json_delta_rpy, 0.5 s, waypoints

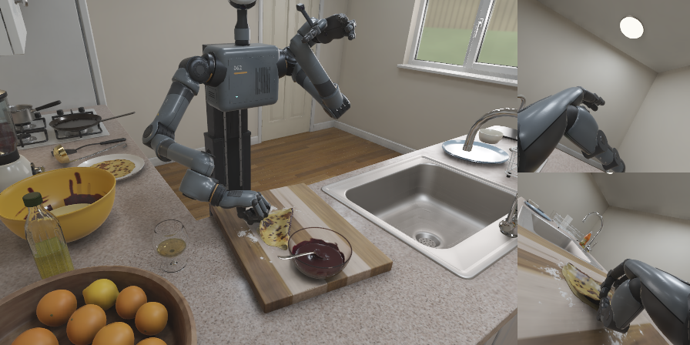R 627 -264 54, 37 40 -84, 57 62 54, 0, tips 17 36 107, 24 48 108, 6 44 67, -13 42 60. L 564 -29 549, 55 -81 -21, -81 -47 -35, 96, tips 17 13 122, 29 -106 124, 6 -107 125, -18 -107 121. Camera 1288 -695 602, -76 48 -45, 53 85 1

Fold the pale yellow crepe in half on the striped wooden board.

{"right": {"position": {"x": -2.6, "y": -2.6, "z": 0.1}, "rotation": {"roll": 0.0, "pitch": 0.0, "yaw": 0.1}, "thumb": {"thumb_x": 0.3, "thumb_y": 2.5, "thumb_z": -1.1}, "index": {"index_x": 0.0, "index_y": -3.0, "index_z": -2.1}, "middle": {"middle_x": 0.0, "middle_y": 0.0, "middle_z": 0.4}, "ring": {"ring_x": 0.1, "ring_y": -0.3, "ring_z": 0.1}}, "left": {"position": {"x": -0.4, "y": -0.4, "z": 0.2}}}
